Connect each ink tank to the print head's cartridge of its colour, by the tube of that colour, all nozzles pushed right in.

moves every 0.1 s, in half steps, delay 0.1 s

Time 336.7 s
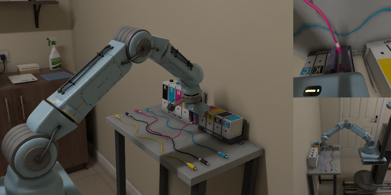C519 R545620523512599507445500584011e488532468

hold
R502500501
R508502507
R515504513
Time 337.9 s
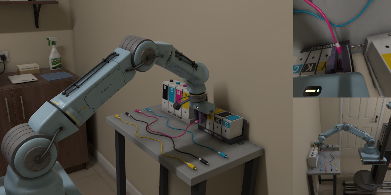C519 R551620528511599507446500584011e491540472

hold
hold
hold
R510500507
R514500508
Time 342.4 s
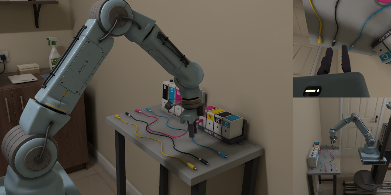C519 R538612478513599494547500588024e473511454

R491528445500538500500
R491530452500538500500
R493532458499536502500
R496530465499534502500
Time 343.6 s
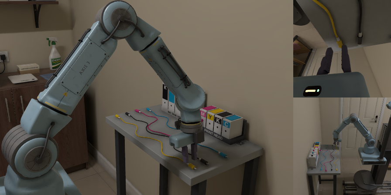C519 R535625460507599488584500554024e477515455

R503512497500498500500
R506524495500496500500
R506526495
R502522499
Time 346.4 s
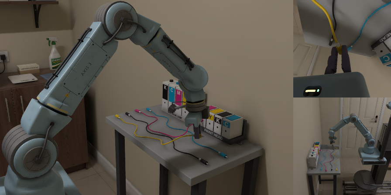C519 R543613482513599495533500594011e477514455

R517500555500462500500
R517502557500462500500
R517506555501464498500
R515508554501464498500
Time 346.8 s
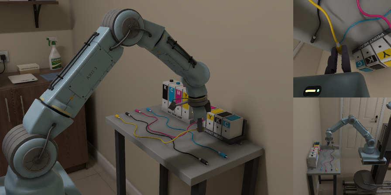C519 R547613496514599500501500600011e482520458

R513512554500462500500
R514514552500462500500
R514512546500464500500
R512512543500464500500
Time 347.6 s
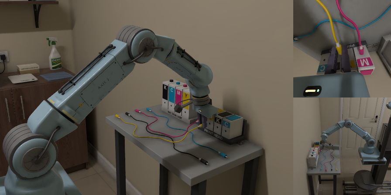C519 R552619515512599507450500587011e491532463

R503504511
R501500502501496498500
hold
hold
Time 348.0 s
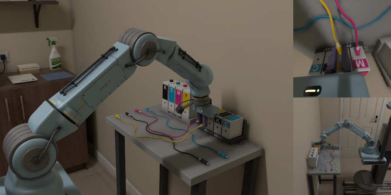C519 R553619516512599507446500584011e492533464

R507504506495502509500
R513506512491502518500
R515506513492502512500
R512502508
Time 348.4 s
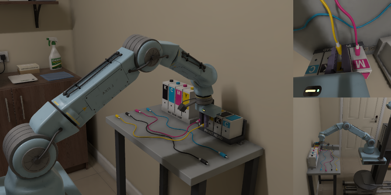C519 R555620518504600503447500585011e495540467

R512500508500500500500
R514502508
R512500508
R514502508
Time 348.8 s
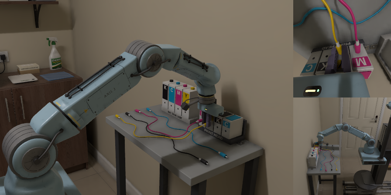C519 R556620519503600502447500585011e496543468

R518502511
R519502512
hold
hold
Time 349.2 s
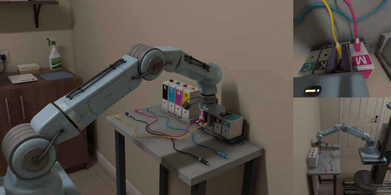C519 R558620520503600502447500585011e497545469

R509502505
R505502504
R502502501
R500502500
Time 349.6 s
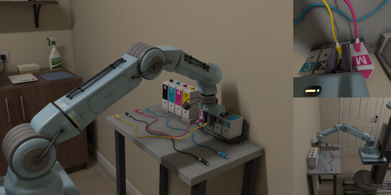C519 R558620520504600502447500585011e497544469

hold
R500500500
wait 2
R498500499500500500513
hold
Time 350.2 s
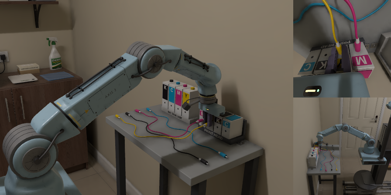C519 R558620520504600503447500585013e496543468

hold
hold
R500498500
R499494502
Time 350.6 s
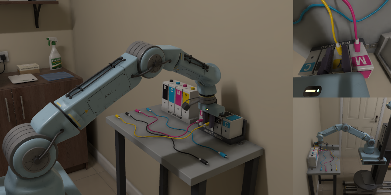C519 R557620520504600503447500585024e496543468

R496486501
R490476497
R486468490500504500500
R485468481500512500500
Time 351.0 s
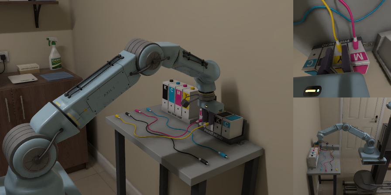C519 R556616519504600503447500585024e495541468

R485472473500522500500
R487476467499528498500
R488482463499532498500
R489486459501536498500
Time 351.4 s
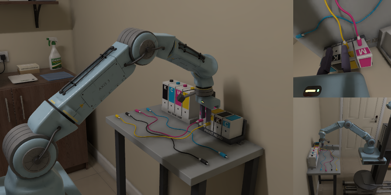C519 R552610512506600501466501594024e490531464

R490492457501536498500
R491494454499536498500e485472479
R491498452499538498500
R494502450501538498500
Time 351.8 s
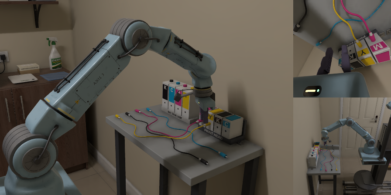C519 R550609502508600499494502600024e486524459

R494504450501538498500
R492508448499538498500
R494512448499536498500
R494514450499536498500
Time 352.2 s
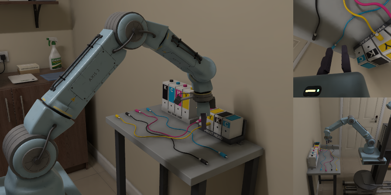C519 R549610492509600496520502598024e483521457

R496516451501538498500
R495518453501538498500
R497522453499536498500
R496526455499536498500
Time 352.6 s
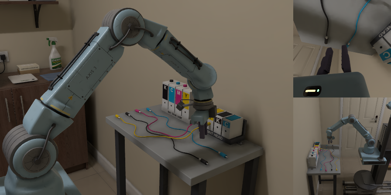C519 R548614480509599493550501587024e481518456

R495528459501538498500
R496528463501538498500
R497528468499536498500
R498526470499534498500
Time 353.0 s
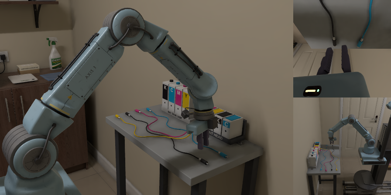C519 R547621472509599490572501569024e482519457

R499524475501530498500
R497518480500524500500
R499512489500516500500
R499506496
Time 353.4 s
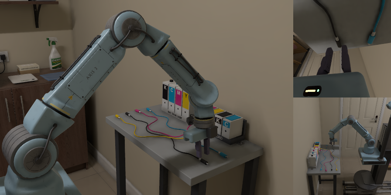C519 R547625467507599489584500554024e483521458

hold
hold
hold
R501510498500498500500
R503522497500496500500
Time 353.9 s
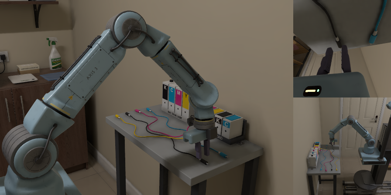C519 R547626467508599489584500554024e484521458

R503526497
R501522498
R501516498
R501512498
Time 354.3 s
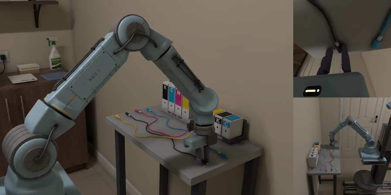C519 R547631467508599489583500555024e486524459

R500506500
R500504500500500500476
hold
hold
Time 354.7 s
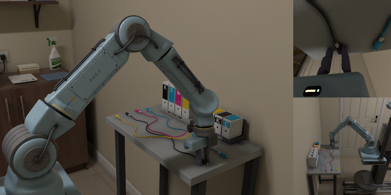C519 R547631466507599489583500555018e486524459

hold
hold
hold
hold
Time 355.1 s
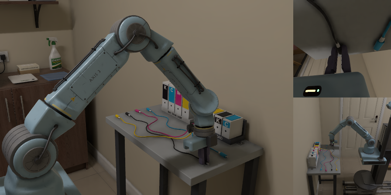C519 R547631466507599489583500555011e486524459

R501498502
R503490503
R503478505500492500500
R503470511498484499500
R505468518498476499500
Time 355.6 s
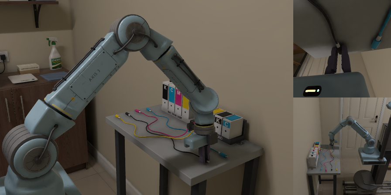C519 R548628467508599489581500559011e485522458

R506466523500470500500
R507468525500466500500
R508472529500464500500
R510472536500464500500
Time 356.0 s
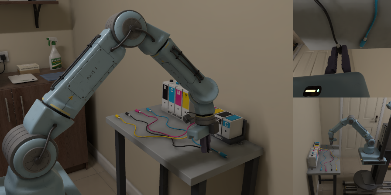C519 R549621473511599491565500576011e483520456

R510474536500464500500
R510478538500462500500
R510482538500462500500
R512486539500462500500
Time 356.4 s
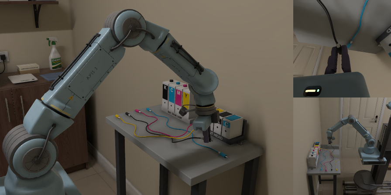C519 R551615481513599494540500591011e483520456

R511492541500462500500
R511496541500464500500
R511500541500464500500
R511504541500462500500
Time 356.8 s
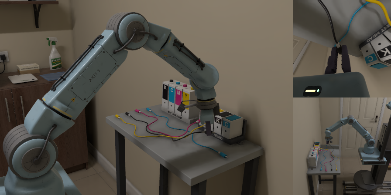C519 R553614489514599498516500599011e485521456

R509508540500462500500
R510510538500462500500
R510512536500464500500
R509510534500464500500
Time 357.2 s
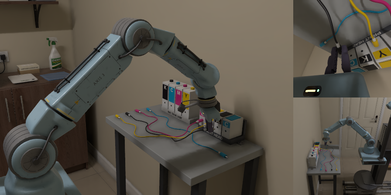C519 R555615497514599502487500599011e489526457

R506512531500464500500
R507512527500466500500
R507512525500468500500
R505508520500474500500
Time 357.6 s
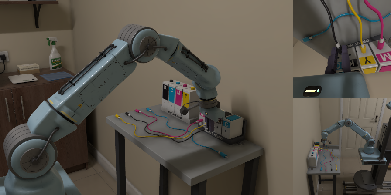C519 R557618504513599505460500592011e493530458

R502506515500480500500
R502504509
R501502502500496500500
hold
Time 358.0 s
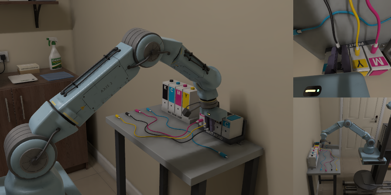C519 R558619508512599507447500585011e495533458

hold
R507502504
R514504508500498500500
R516506509
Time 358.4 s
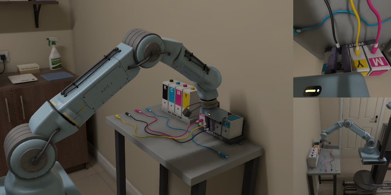C519 R559619508512599507446500584011e495534459

R514502508
R512498508
R512500508
R512500508
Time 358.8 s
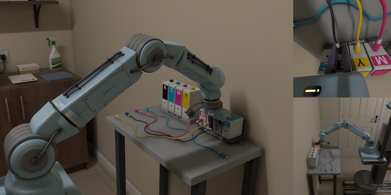C519 R562620510511599507446500584011e497538460

R514500508
R516500509
R518500511
R518500511
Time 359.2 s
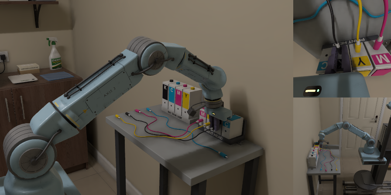C519 R563620511510599506446500584011e498540461

R514500508
R507500504
R502500501
R500500500
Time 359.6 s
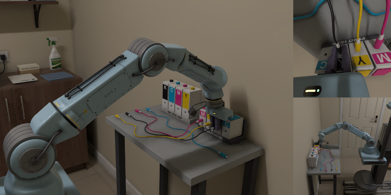C519 R564620511510599507446500584011e498540461

R497500497
hold
hold
R500500500500500500500
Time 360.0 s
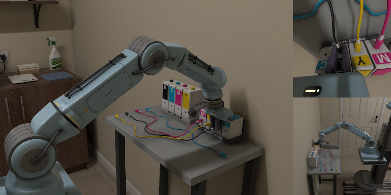C519 R564620511512599508445500584011e498539461

hold
hold
hold
R498500499500500500513
hold
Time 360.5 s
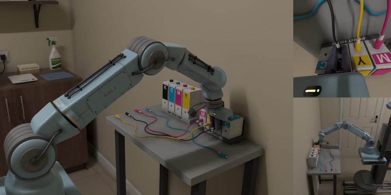C519 R563620511512599508445500584012e498539461

hold
hold
hold
R498496499
R494492498
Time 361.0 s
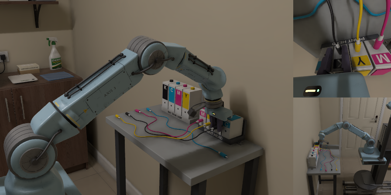C519 R563620511512599508445500584024e498539461

R490482497
R489472495
R488468490500508500500
R490470485500518500500
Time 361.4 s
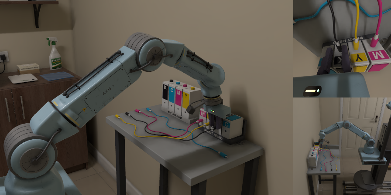C519 R561615510512599508446500584024e495534459

R491474483500528500500
R494480479500534500500
R496488478500536500500
R499492477500536500500
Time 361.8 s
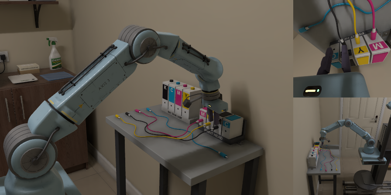C519 R559610506513599505466500594024e491529459

R499496475500538500500
R502500473500538500500
R503504474500536500500
R506506473500536500500
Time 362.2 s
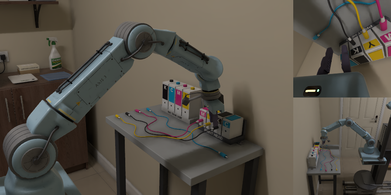C519 R559610501514599501491500600024e489527459

R506508473502538501500
R506512473502538501500
R506514473500538500500
R506516473500538500500
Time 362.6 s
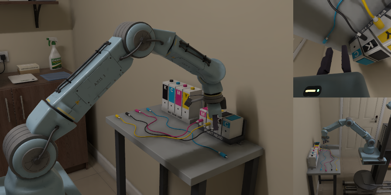C519 R561612494514599497523499597024e489528460

R508516471500538500500
R508518471500536500500
R508520473500536500500
R507520475500538500500
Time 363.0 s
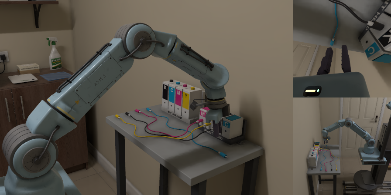C519 R563616488512599493550500587024e490529461

R509520478500538500500
R509520478500536500500
R507520477500536500500
R506518479500538500500
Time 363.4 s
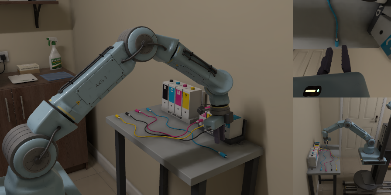C519 R564620483510599490572500569024e492533463

R508516481500536500500
R507516483500534500500
R504512487500532500500
R503508490500526500500
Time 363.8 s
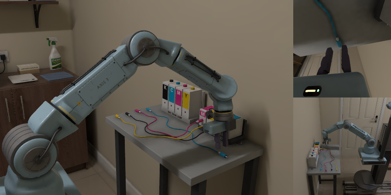C519 R566624479507599488587500549024e493535464

R501506496500514500500
R501504498500506500500
R500500500
hold
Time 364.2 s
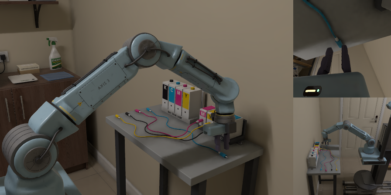C519 R566625478505599487593500537024e494537465

R500500500500498500500
R500504500500492500500
R501510498500484500500
R501512498500480500500
R501512498500480500500
